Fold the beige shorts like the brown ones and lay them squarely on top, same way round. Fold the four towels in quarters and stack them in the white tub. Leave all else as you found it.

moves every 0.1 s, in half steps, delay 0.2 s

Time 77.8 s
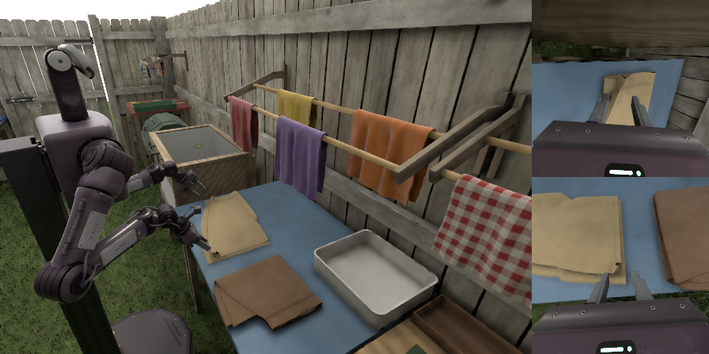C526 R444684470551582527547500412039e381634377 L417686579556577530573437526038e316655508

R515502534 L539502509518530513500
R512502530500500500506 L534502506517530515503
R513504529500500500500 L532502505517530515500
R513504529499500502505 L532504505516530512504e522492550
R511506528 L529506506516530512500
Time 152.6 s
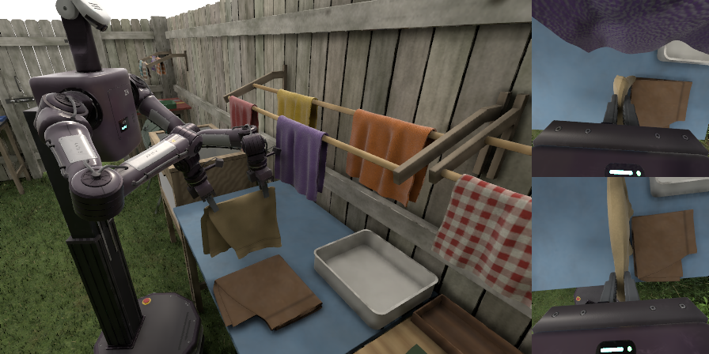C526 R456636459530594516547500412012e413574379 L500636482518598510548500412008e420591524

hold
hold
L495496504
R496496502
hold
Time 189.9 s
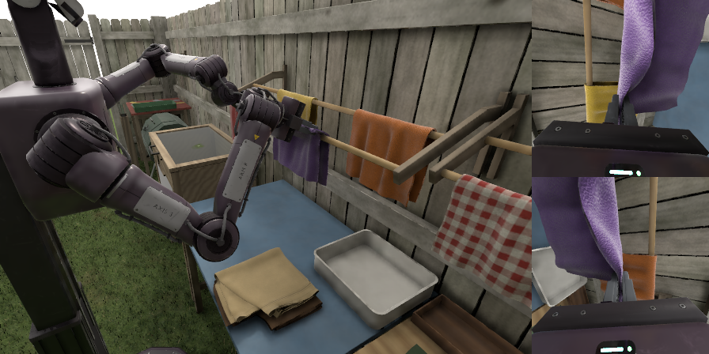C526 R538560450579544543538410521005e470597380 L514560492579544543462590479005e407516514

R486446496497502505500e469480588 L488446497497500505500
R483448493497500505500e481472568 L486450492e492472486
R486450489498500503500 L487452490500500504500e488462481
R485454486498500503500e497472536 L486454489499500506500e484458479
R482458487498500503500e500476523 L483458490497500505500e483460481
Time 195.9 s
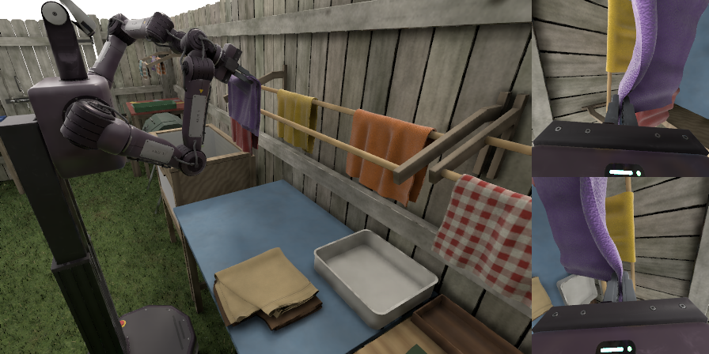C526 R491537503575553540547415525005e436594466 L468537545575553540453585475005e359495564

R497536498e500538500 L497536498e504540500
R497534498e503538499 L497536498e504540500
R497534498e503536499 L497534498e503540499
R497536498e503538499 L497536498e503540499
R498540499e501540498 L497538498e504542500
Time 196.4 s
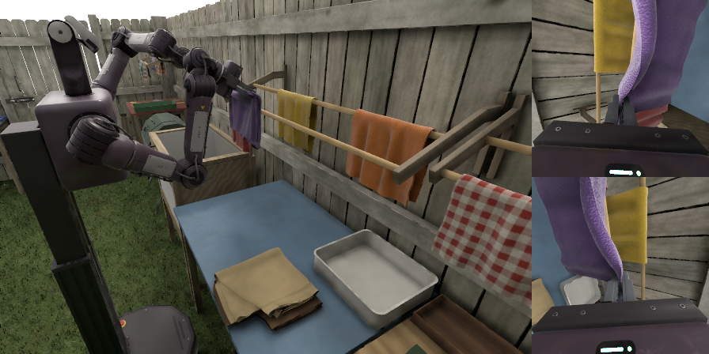C526 R491548503575553540547415525005e436606466 L468548545575553540453585475005e360506564

R498538499e501540498 L497538498e504542500
R497536498e502538501 L498536499e504542500
R497536498e502538501 L498536499e504542500
R497538498e501540498 L497538498e504542500
R497532498e503534502 L497532498e503540499
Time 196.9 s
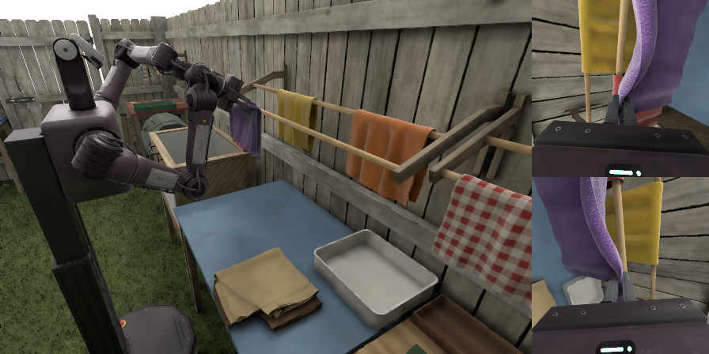C526 R491559503575553540547415525005e436617466 L468559545575553540453585475005e360517564

R498520499e507524504 L497520498e501534498
R498506499
hold
hold
hold
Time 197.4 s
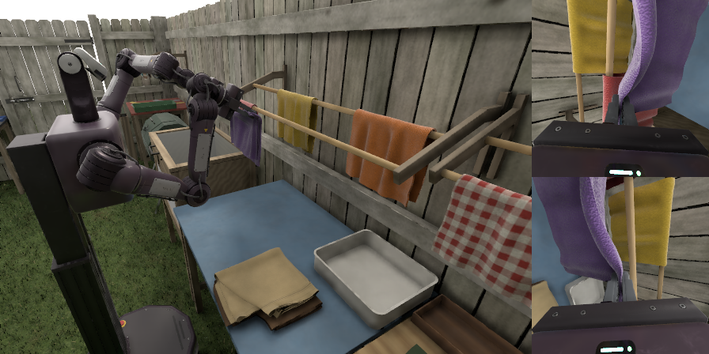C526 R491564503575553540547415525005e437621467 L468564545575553540453585475005e359523564

hold
hold
L498500499
hold
hold
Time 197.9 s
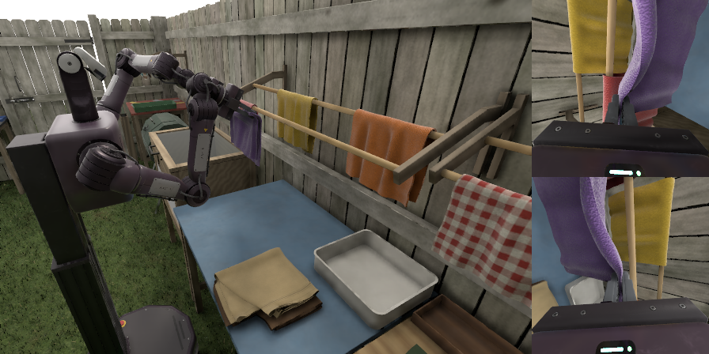C526 R491564503575553540547415525005e437622467 L468564545575553540453585475005e359523564

hold
hold
hold
hold
hold
hold
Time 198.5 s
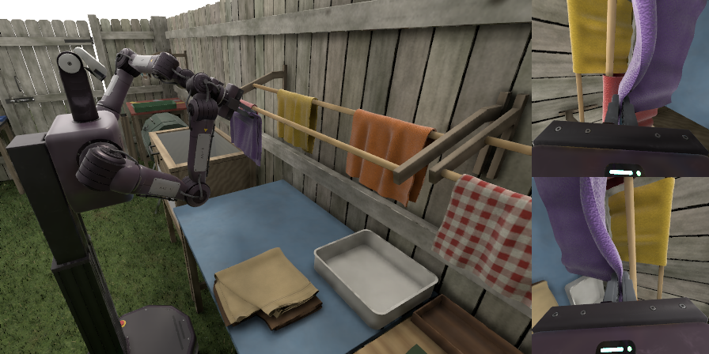C526 R491564503575553540547415525005e437622467 L468564545575553540453585475005e359523564

hold
hold
hold
hold
Re511502486
Re517504475
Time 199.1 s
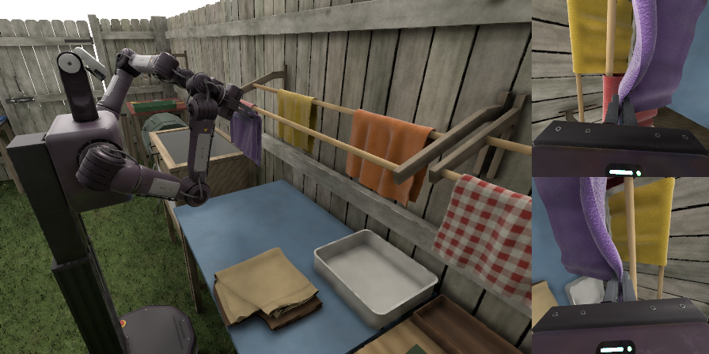C526 R491564503575553540547415525005e437622467 L468564545575553540453585475005e359523564

R498508496e514512469 L498508496
R496530491501502498500e502532462 L499530495501502498500
R495546488502504497500 L502548492502506497500
R497552489502506497500 L503554490502506497500
R498552487502506497500 L503554490502504497500
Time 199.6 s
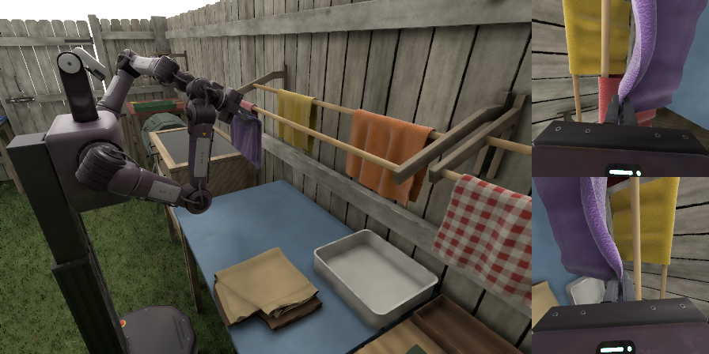C526 R490570501576551539546414524005e438628458 L469570544577551538454586477005e360525565

R498554485502504497500 L504554489502504497500
R497554482502504497500 L506554485502506497500e524514503
R496554479502506497500 L507556483502506497500e526514499
R497556477501508498500 L508558482501508498500e527518502
R496562475499512506500 L511562481500512504500e525524508
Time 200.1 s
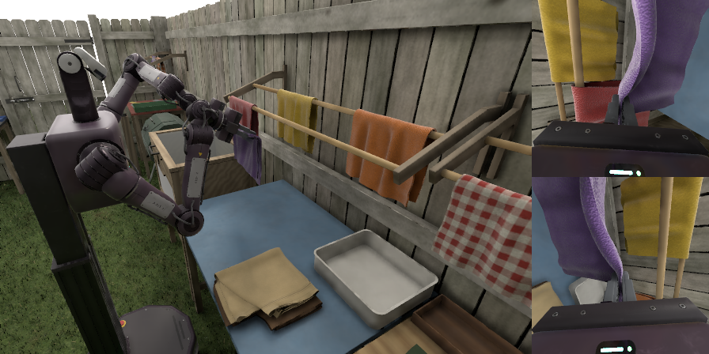C526 R490587497581548535544412519005e433640442 L471587541580548535456588481005e366529566

R496564472498514511500 L513564478498516511500e524526510
R496568467497516512500 L515568474497516512500
R496568463497516512500 L517570471497516512500
R496570460497516512500 L521570468497516512500
R495570457497516512500 L525570466497516512500e536532498
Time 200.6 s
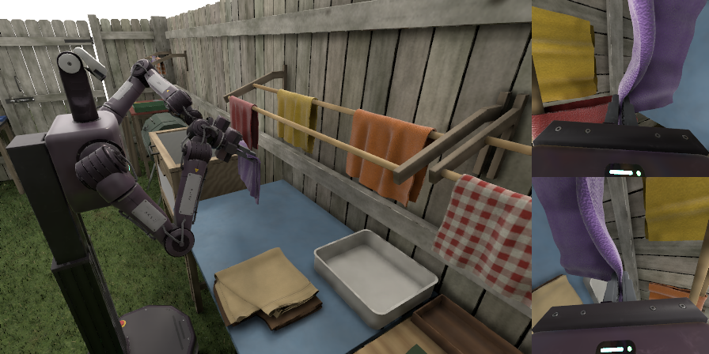C526 R490604489580555524553416515005e428646425 L476604535580555524447583485005e374536568

R495570457497516512500 L525568466497516512500e536530494
R496568460497516512500 L526568469497516512500e536534494
R497568466497516512500 L526568471496518511500e537538492
R497566470496516514500 L525566473496518511500
R498562476496516514500 L522560478497516512500
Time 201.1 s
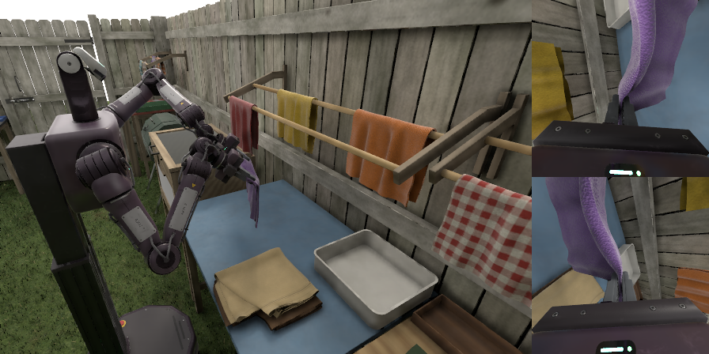C526 R490623478576564511564423508005e421647410 L484623526576565511436576492005e384544566

R500558481497516512500 L523558485498514511500
R503556488499514509500 L525554489499512509500
R509552493499512509500 L527552493499512509500e529532482
R514552497501510510500 L530552497499512509500
R518548501501510510500 L534548502501510510500
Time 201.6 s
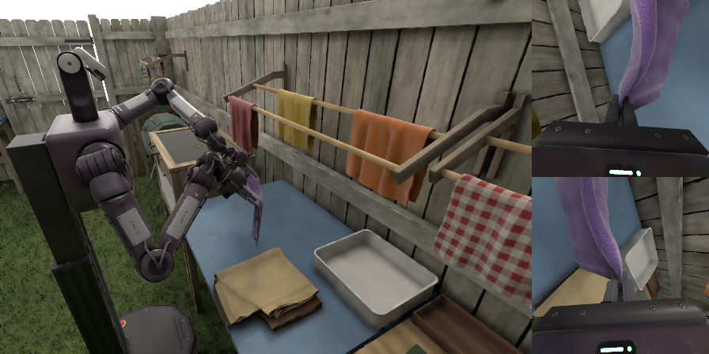C526 R491640474569572500572431500005e420646404 L491640522569572500428569500005e391554564

R520548505501510510500 L536548505501510510500
R523544509499510509500 L538544506499510509500
R525542513499510509500 L539542509499510509500
R519532511500508507500 L532532509500508507500e522550483
R508516507 L513516505501504503500
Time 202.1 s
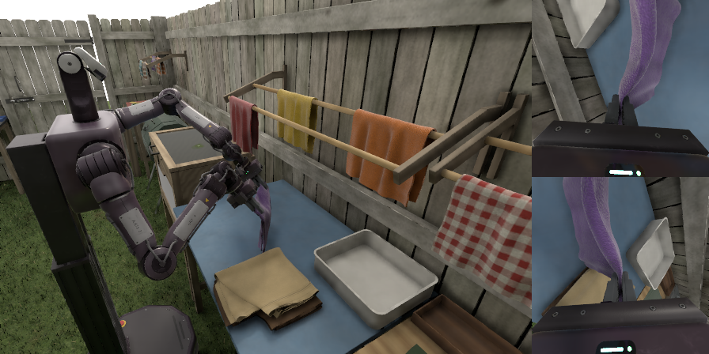C526 R499654475562578493578438492005e422646407 L504654523562579494422562508005e399564558

hold
hold
hold
hold
L499500502
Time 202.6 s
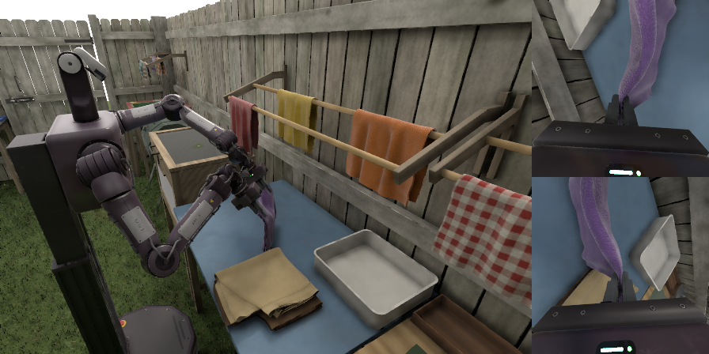C526 R499655476561579493578438492005e423646408 L505655523561579493422562509005e400568557

R501500503 L500502504
R501500503 L500500504
hold
R497498501 L497498501
hold
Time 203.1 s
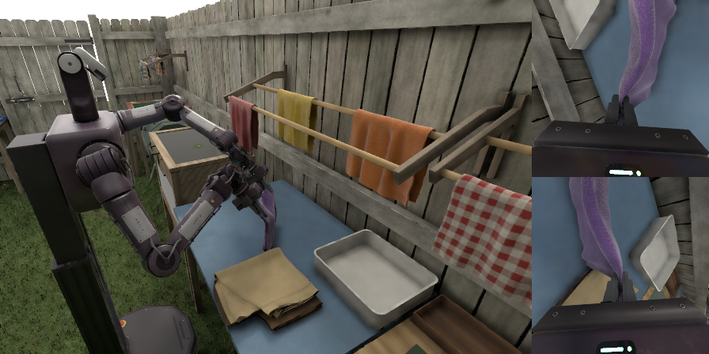C526 R500656476561579493578439492005e423646408 L505656524561579493422562508005e400569557

R497498501
hold
hold
hold
hold
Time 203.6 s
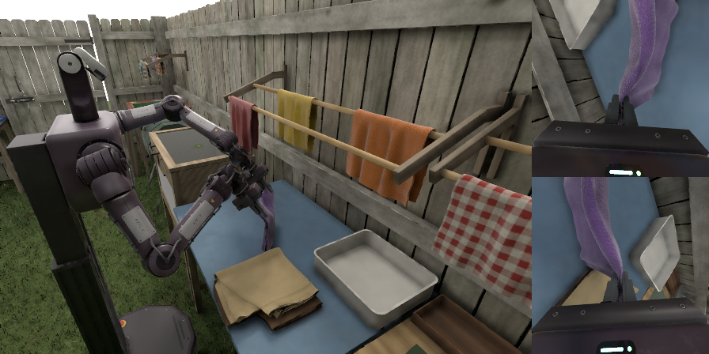C526 R500656476561579493578439492005e423646408 L506656524561579493422562509005e400569557

hold
hold
hold
hold
R487506502 L487506502
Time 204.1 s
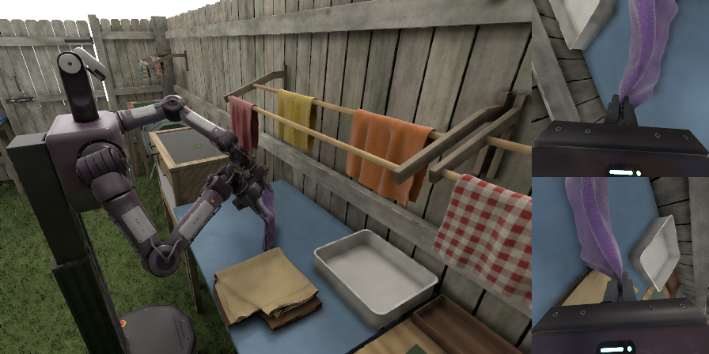C526 R500656476561579493578439492005e423646408 L506656524561579493422562509005e400569557

R480514502 L477514503
R475516504e501494482 L473518503
R473518503e502492480 L475518504
R473518503e503492483 L474518505
R475520504 L472520504
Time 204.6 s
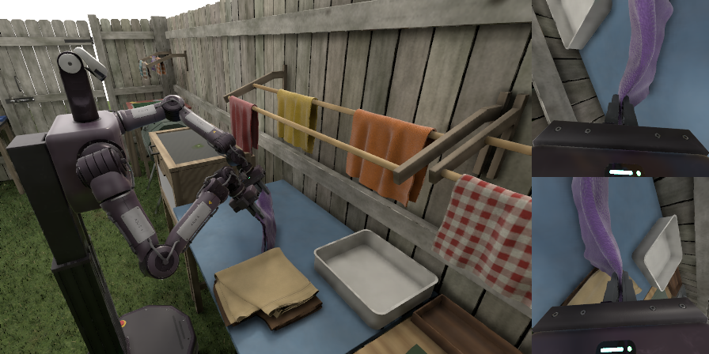C526 R496659476561579493578438492005e423645404 L501660524561579493422562508005e399569560

R472520504 L470522503
R470522503 L470522503e492518518
R470524503501500498500 L470522503501502498500e488526523
R469524505e517484480 L469524505
R467524504e516482484 L467526504
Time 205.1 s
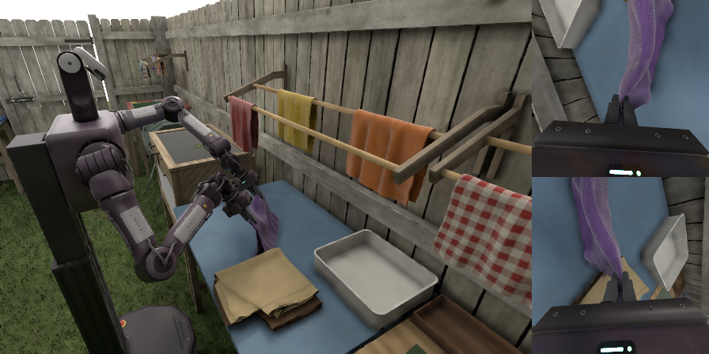C526 R489666477562578493578438492005e423642398 L494666525562578493422562509005e396573565

R468526502501502498500e512486488 L467526504499500497500
R467528504e511488493 L467528504
R466526506e512488495 L466528506
R465526507498500499500e514488497 L466526503
R466528506499500497500e514490499 L465528505501500498500e485528521
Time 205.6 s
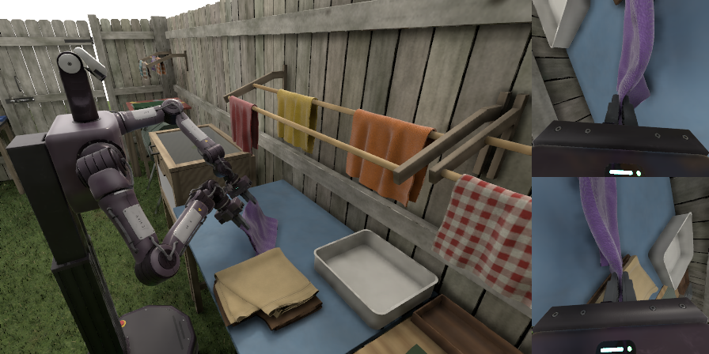C526 R480674478563578493577437491005e428637394 L486674526563578493423563509005e393576570

R467528504 L465528505e482540527
R465528505 L466528506499500497500e482532522
R465526505500500500500 L467526504
R467526504501500498500 L466528503e484526516
R467528504501500498500 L466528503499500497500e479532520
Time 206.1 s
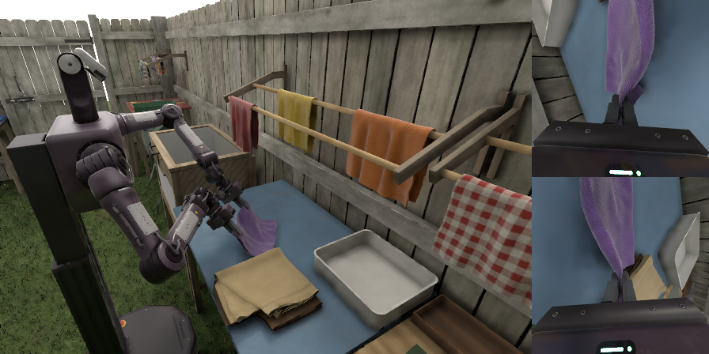C526 R472682479564577492576436491005e432634393 L477682527564576493424565509005e389583576

R465528505499500497500 L467528504e481530517
R465528505 L466530503499502497500
R466526506499500497500 L467526504e480526514
R463530504 L465528505500500496500e475536515
R466528503501500498500 L465528505e475532515
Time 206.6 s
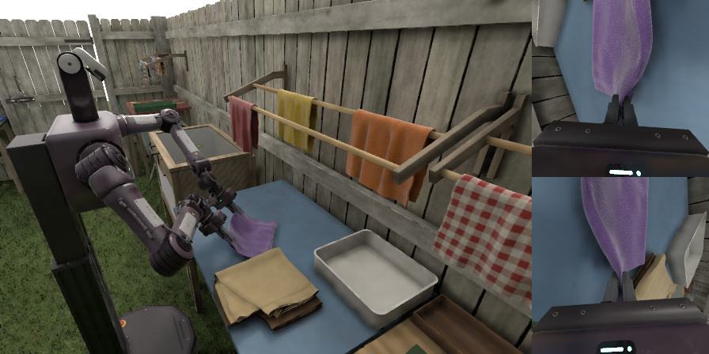C526 R463690480566575492574434492005e438630397 L468690528565575492425566508005e383590580

R466526503501500498500 L466526503e477532512
R468524502500500496500 L468524502499500497500e474530512
R470522503 L471520502500500496500e478524510
R473518503499500497500 L473516503500502496500e476524509
R473514503 L476514502e476524509
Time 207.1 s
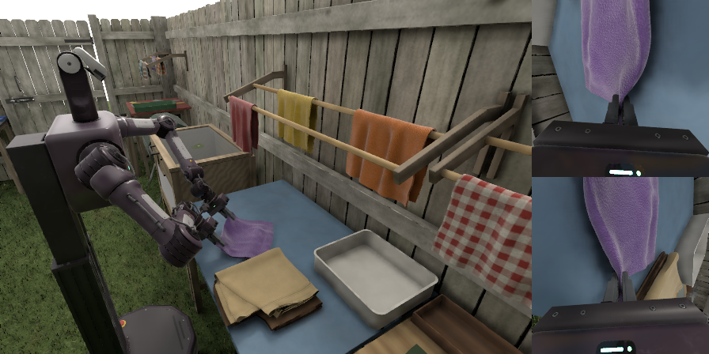C526 R455697481568573492573432492005e443629403 L460697529568573492427568508005e376598584

R477510503499502497500 L477512503499500497500e479518508
R478510501 L478510501e485514505
R481508500501500498500 L480508502499500497500
R481508500501500498500 L481506500500500496500
R483504501500500496500 L484504500e486512503
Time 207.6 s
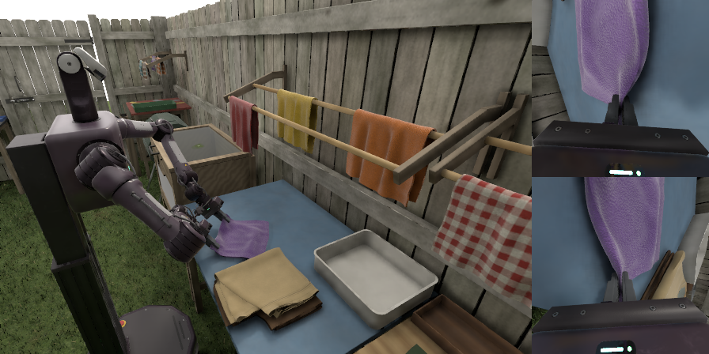C526 R449700482569572492571430492005e444630408 L454701530569572492429570508005e370603586

Le489510503
hold
L498498499
hold
hold
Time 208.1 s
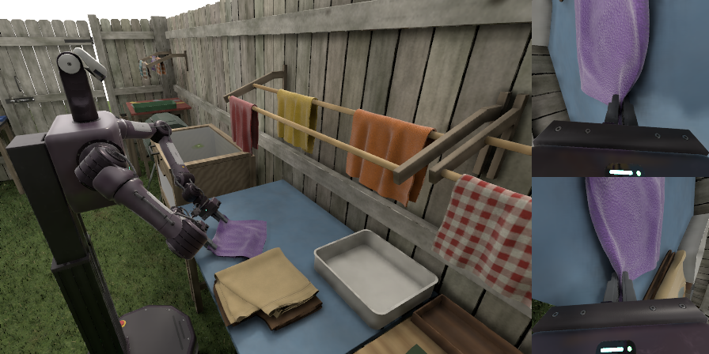C526 R447701482570571492570429492005e444630410 L452701530570571492430571508005e368604587

hold
R497500498 L499498497
L498498496
hold
R498498499
hold
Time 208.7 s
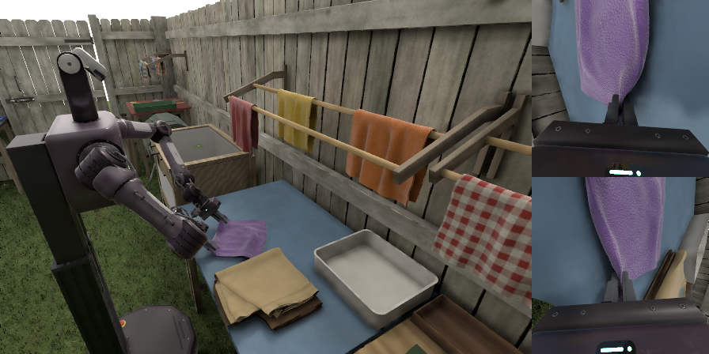C526 R447701482570571492570429492005e444630410 L452701530570571492430571508005e368604587

hold
R497496498500500500512 L498496499500500500512
R496492500500500500529 L496492500500500500529
R493490500 L494490499
R493492500 L494492499
R493494500 L493494500
R493496500 L493496500500500500516
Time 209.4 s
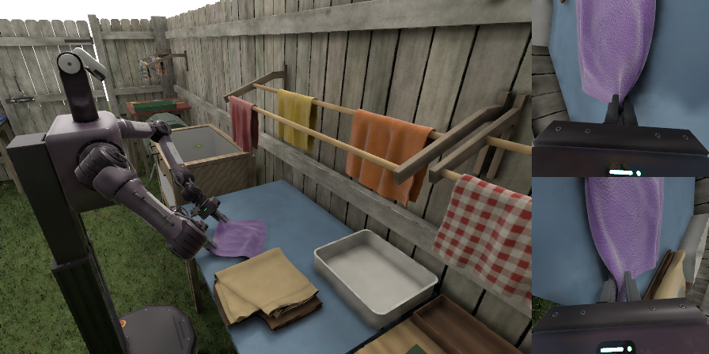C526 R446700482570571492570429492029e444630410 L451700530570571492429570508013e367604587

R491496499 L493496500
R491496499500500500503 L491494499
R488492500500498504500 L487490502501498503500
R486488501501496510504 L483486501500496507500
R484480500501496510500 L478480501501496510500
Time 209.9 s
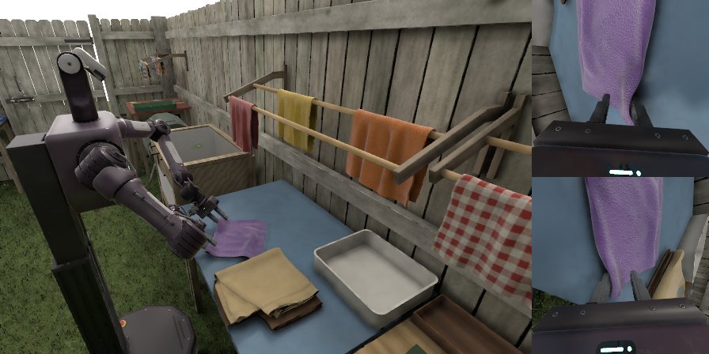C526 R444699482570571492571430492034e443631410 L449699530570571492429570508036e366603589

R485474498501496510506 L476474502503496511504
R484468500501496510500 L473468503501496510500
R483468501501496510500 L473468503501496510500
R488478500 L481480500500496507500
L493492500501498503500
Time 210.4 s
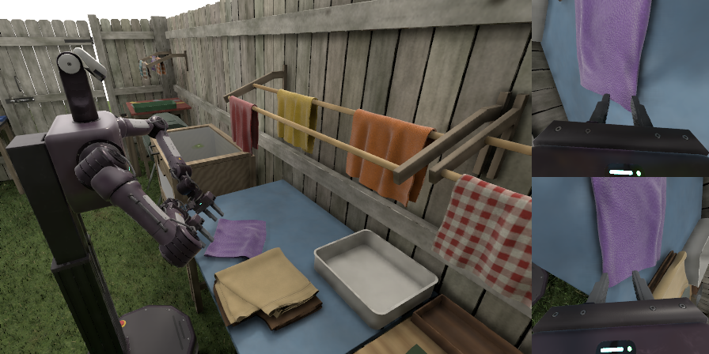C526 R440692483563578495578437495040e439632403 L443692531563577495423563505037e362598592

hold
hold
hold
hold
R519492500499488506500 L500492493497490505500
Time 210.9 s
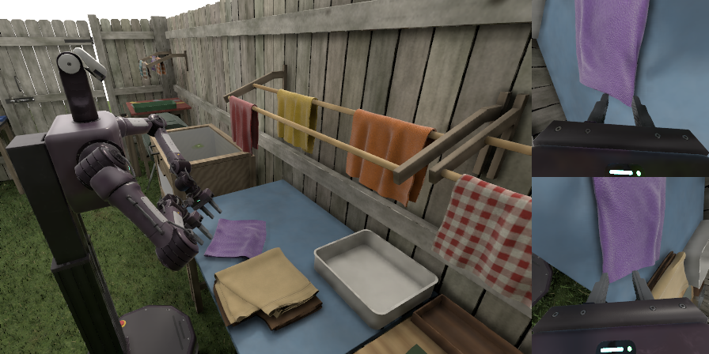C526 R439691483561579496579438495040e439633403 L442691531561579496421562505040e362598592

R541486501497476512500 L502486485496478511503
R551484500496472514500 L504484481496474514500e540508480
R551484500496474511503 L505484484496472514500e542510476
R547484503496474511500 L504484486496472514500e541516473
R545484506496472511500 L501486487495474513500e541514471
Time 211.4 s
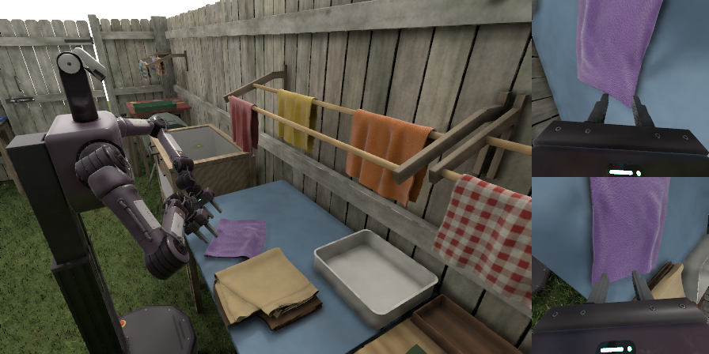C526 R448688483554584503583446510040e428635392 L443688528555583503417555491043e369600588

R545484503496472511500 L500486488495474513500
R543486502496474511505 L502488489496472514500
R540490503496474511500 L501488487496472514500
R538490506495474513500 L501490487496474514503
R535492507493474512500 L501492487496474514500e544490465
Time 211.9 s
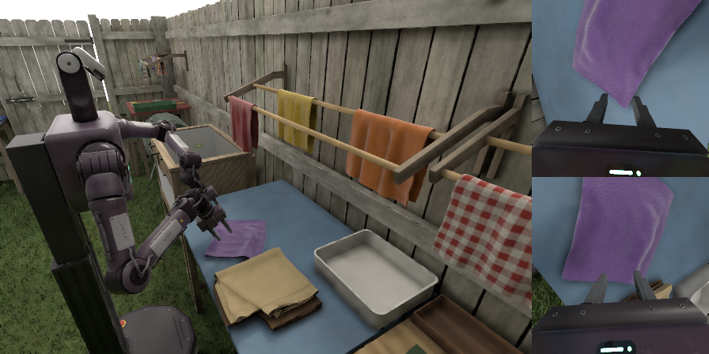C526 R461684484542590512584457533045e397652399 L444685525542590511416543467043e380603579

R533492508494474510500 L501494487495474513504e545476464
R532492509496474511500 L501492487495472513500e541472466
R526494511495474513503 L499494486496472514500e539474465
R523496512495474513500 L501496487496474514500e536476463
R521498512496474511500 L501498487496474511500e530474469
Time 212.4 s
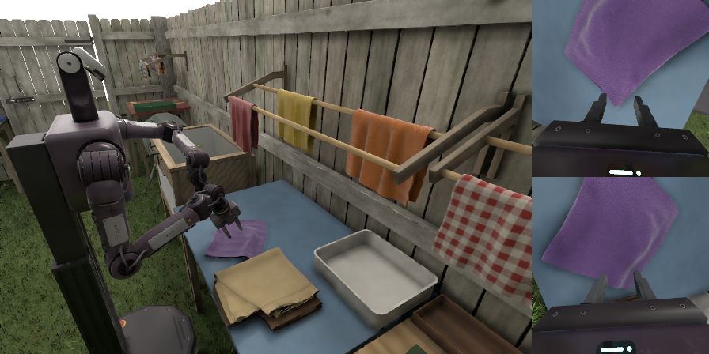C526 R470683486527595516577469556045e389657426 L445683521527595516423531444047e391598570

R520498514495474509500 L501498487493474508500e523474477
R520498514492476505500 L502500485492476505500e517482480
R520498514493476503500 L504500486493478503500e515478483
R518500513493476503500 L504500486493476503503e515478483
R517502515492476502500 L504502486492476505500e513484482
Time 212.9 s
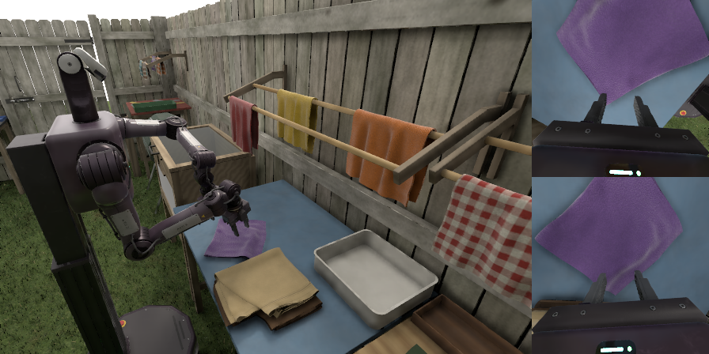C526 R477682490514598515564479574048e395655440 L446683517515598515437521426047e397591563

R516502516492476502500 L504502486492476505500e510486483
R514504515493476503500 L504504486492476502500e509486485
R513504517493476503500e534494518 L503506488492476502500e509488485
R512504519493476503500 L503506488493476503500e508498486
R510506518492478502503 L503506488493476503500
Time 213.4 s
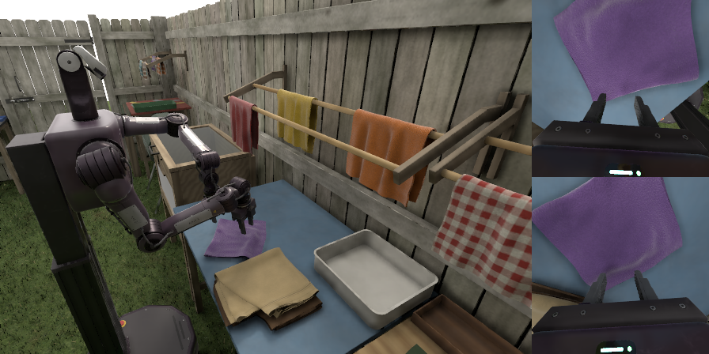C526 R482684494508599511545487588048e403652445 L447684514508599511455513412050e400587559

R508506521493478503500 L504506486492476502500
R506508522493476503500 L503508488491478504500
R503510523493476503500 L504510489492476505500
R503512523492476502500 L504512489493476503503
R500512523493476503500 L503512488493476503500
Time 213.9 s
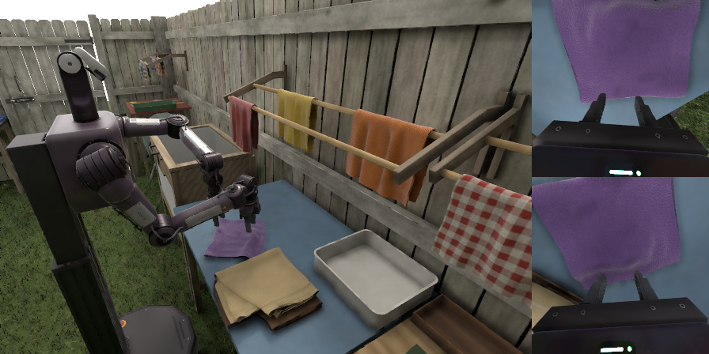C526 R485686500503600505524495597051e411649449 L449686510503600505476505403050e401591557

R498510522493478503500 L503512488493478503500
R498506515496486502500 L502506492495486501500
L499500497498496499500
hold
hold
